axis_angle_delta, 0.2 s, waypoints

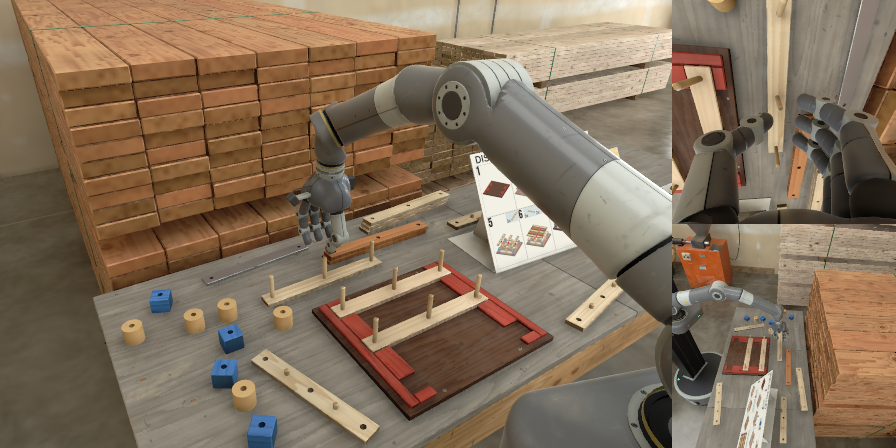R 795 235 122, 13 5 -99, 93 34 14, 29, tips 0 -27 176, 30 24 178, 0 25 178, -30 24 178. Base. Camera -167 426 701, 85 -19 -48, -22 -98 0

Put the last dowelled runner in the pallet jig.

position: 0.0 0.0 0.1; rotation: 0.34 -0.94 0.06 0.4; gripper: 2.9; thumb: 0.0 0.0 0.0; index: 0.0 -0.1 0.0; middle: 0.0 0.0 0.0; ring: 0.0 0.0 0.0
base: 0.0 0.0 0.0
